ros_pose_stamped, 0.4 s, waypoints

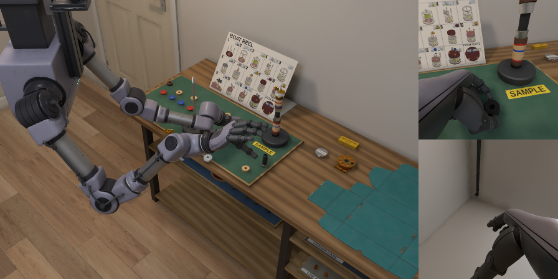R 684 -318 495, 92 -36 -18, 16 -9 98, 96, tips 15 -12 123, 26 105 124, 5 106 125, -16 106 122, -40 102 103. L 687 239 26, 38 -32 -87, -58 -81 5, 20, tips 15 -22 124, 23 -70 125, 5 -43 73, -11 -40 65, -27 -38 59. Base. Camera 544 -1308 1369, 0 75 -66, 100 -1 -1
right_pose: {position: {x: 0.6844, y: -0.3179, z: 0.4951}, orientation: {x: 0.640, y: 0.427, z: 0.366, w: 0.524}}
right_gripper: {position: 0.0960}
right_thumb: {thumb_x: 0.0150, thumb_y: -0.0121, thumb_z: 0.1231}
right_index: {index_x: 0.0259, index_y: 0.1055, index_z: 0.1244}
right_middle: {middle_x: 0.0050, middle_y: 0.1064, middle_z: 0.1253}
right_ring: {ring_x: -0.0161, ring_y: 0.1062, ring_z: 0.1217}
right_little: {little_x: -0.0397, little_y: 0.1020, little_z: 0.1032}
left_pose: {position: {x: 0.6870, y: 0.2389, z: 0.0258}, orientation: {x: 0.922, y: -0.289, z: 0.236, w: 0.100}}
left_gripper: {position: 0.0204}
left_thumb: {thumb_x: 0.0152, thumb_y: -0.0216, thumb_z: 0.1239}
left_index: {index_x: 0.0226, index_y: -0.0704, index_z: 0.1252}
left_middle: {middle_x: 0.0050, middle_y: -0.0434, middle_z: 0.0734}
left_ring: {ring_x: -0.0113, ring_y: -0.0400, ring_z: 0.0650}
left_little: {little_x: -0.0271, little_y: -0.0377, little_z: 0.0585}
base: {forward: 0.0000, left: 0.0000, turn_left: 0.000}

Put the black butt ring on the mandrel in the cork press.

right_index: {index_x: 0.0259, index_y: 0.1054, index_z: 0.1244}
right_ring: {ring_x: -0.0161, ring_y: 0.1062, ring_z: 0.1218}
left_pose: {position: {x: 0.6865, y: 0.2392, z: 0.0254}, orientation: {x: 0.922, y: -0.289, z: 0.236, w: 0.100}}
left_gripper: {position: 0.0171}
left_thumb: {thumb_x: 0.0152, thumb_y: -0.0244, thumb_z: 0.1243}
left_index: {index_x: 0.0227, index_y: -0.0683, index_z: 0.1256}
left_middle: {middle_x: 0.0050, middle_y: -0.0437, middle_z: 0.0746}
left_ring: {ring_x: -0.0113, ring_y: -0.0400, ring_z: 0.0667}
left_little: {little_x: -0.0270, little_y: -0.0375, little_z: 0.0600}
base: {forward: 0.0001, left: 0.0001, turn_left: 0.000}
